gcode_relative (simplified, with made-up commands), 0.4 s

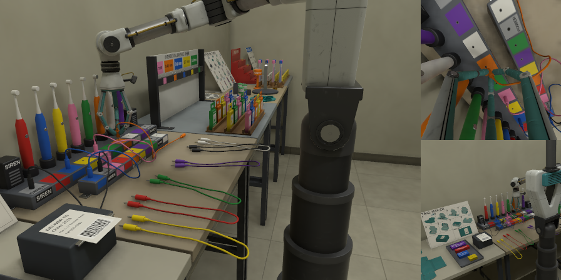R 662 -291 75, 0 0 -100, -49 87 0, 9, tips 0 -13 198, 9 5 198, -9 6 198. Base. Camera 45 644 391, 28 -91 -31, -96 -29 -1

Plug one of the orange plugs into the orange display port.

G91 G1 X3.0 Y-4.8 Z-5.8 A0.0 B0.0 C0.0 S0.0
